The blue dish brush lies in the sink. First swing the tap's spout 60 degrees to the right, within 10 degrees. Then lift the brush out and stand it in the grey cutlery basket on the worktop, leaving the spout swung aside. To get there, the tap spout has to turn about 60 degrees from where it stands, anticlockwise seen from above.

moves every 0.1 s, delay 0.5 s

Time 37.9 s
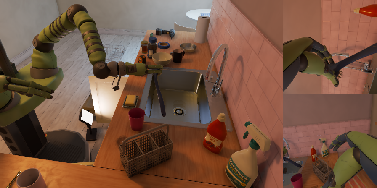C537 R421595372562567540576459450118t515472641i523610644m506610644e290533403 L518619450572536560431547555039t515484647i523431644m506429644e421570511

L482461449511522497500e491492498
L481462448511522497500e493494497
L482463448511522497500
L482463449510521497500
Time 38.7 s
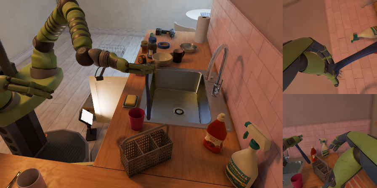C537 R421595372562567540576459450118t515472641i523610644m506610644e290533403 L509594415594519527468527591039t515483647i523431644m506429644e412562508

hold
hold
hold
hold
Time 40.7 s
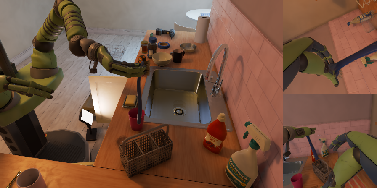C537 R421595372562567540576459450118t515472641i523610644m506610644e290533403 L503583392599513502496514599039t515483647i523431644m506429644e410562504

L505553493502500498500
L505549495t501475500m499510496
L506543495502500500500
L507537494504500502500
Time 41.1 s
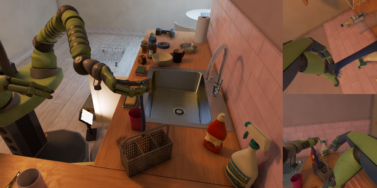C537 R421595372562567540576459450118t515472641i523610644m506610644e290533403 L505600389600507503496511599039t515483647i523431644m506429644e413569499

L508527493506500504500
L508517492508500505500
L509510491510500506500
L509507491510500506500
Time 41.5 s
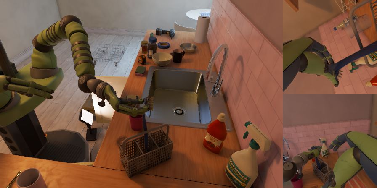C537 R421595372562567540576459450118t515472641i523610644m506610644e290533403 L506616386600505503497509600038t515483647i523431644m506429644e416580494

L507506491509501506500
L506504492507501505500
hold
hold
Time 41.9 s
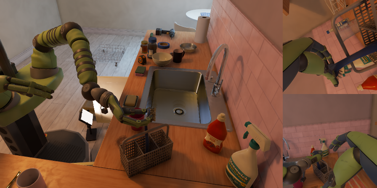C537 R421595372562567540576459450118t515472641i523610644m506610644e290533403 L510627383600509504496502600038t514483647i523431644m505430644e417586489

hold
hold
hold
Lt501488501i499509498m500505499
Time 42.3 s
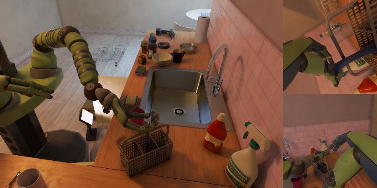C537 R421595372562567540576459450118t515472641i523610644m506610644e290533403 L512630380599515505497491600038t514483647i523431644m505430644e415590485

Lt499500500i500501500m500501500
Lt500501500i500499500m500499500
Lt500501500i500498500m500498500
Lt500501500i500498500m500497500
Lt500502500i500498500m500497500
Lt500507499i500495499m500496500
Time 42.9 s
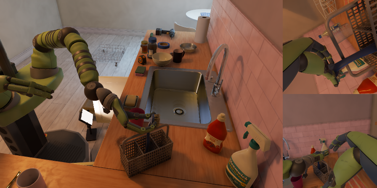C537 R421595372562567540576459450118t515472641i523610644m506610644e290533403 L513630379599515504497490599039t514484647i523430644m505430644e415591484

Li500498499m501498500
Lt501505500m501500500
hold
L496497501t501506499i500496500m500496500
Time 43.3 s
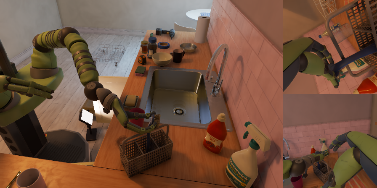C537 R421595372562567540576459450118t515472641i523610644m506610644e290533403 L513630379599515504497490599044t514486647i523427645m505427644e415591484

L490494501t500511498i500490500m500490500
L481489501i500490500m500490500
L472484500i500494500
L465479500
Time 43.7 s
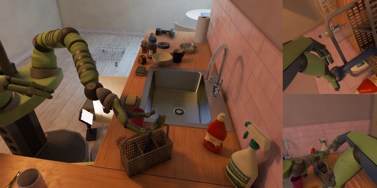C537 R421595372562567540576459450118t515472641i523610644m506610644e290533403 L513630379599515504497490599053t515493646i523425644m506425644e415591484

L459476500
L456474500
L456473500
L461476501
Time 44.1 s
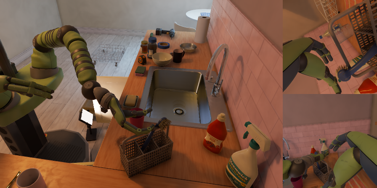C537 R421595372562567541576459450118t515472641i523610644m506610644e290533403 L509628379599515504497490600073t515503644i523415644m506415644e414589484

L469481501
L480488501
L489493501
hold
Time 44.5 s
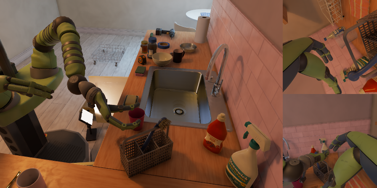C537 R421595372562567541576459450118t515472641i523610644m506610644e290533403 L496621379599515504497491600075t515504644i523415644m506414644e410579487

hold
L499498502
hold
hold
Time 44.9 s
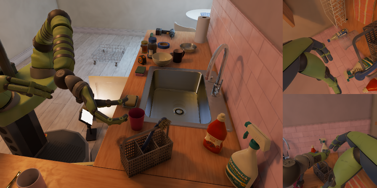C537 R421595372562567541576459450118t515472641i523610644m506610644e290533403 L487615378599515504497490600075t515504644i523415644m506414644e405572488

hold
hold
hold
hold
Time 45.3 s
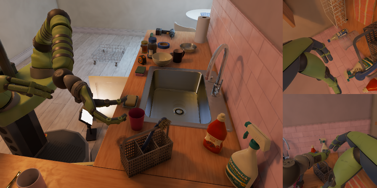C537 R421595372562567540576459450118t515472641i523610644m506610644e290533403 L486615378599515504497490599075t515504644i523415644m506414644e405571488

hold
hold
hold
hold
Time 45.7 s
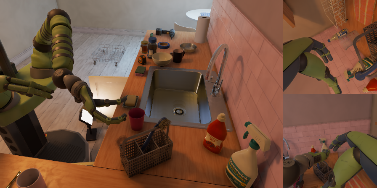C537 R421595372562567540576459450118t515472641i523610644m506610644e290533403 L486615378599515504497490599075t515504644i523415644m506414644e405571488

done
